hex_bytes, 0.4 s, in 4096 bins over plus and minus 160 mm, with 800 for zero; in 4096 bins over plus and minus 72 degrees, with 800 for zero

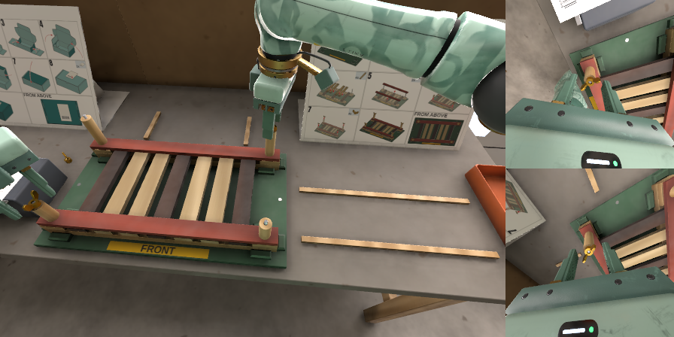R 40 328 371, -2 100 0, -34 -1 -94, 46. L -385 357 208, 0 100 -1, 60 1 80, 46. Base. Head 5 52. Camera 1292, 0 79 62, 100 0 0

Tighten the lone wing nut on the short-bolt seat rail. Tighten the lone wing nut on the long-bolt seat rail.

8008067F97F87FA24B94B8038047FD7FE7FE24F94B800800800800800
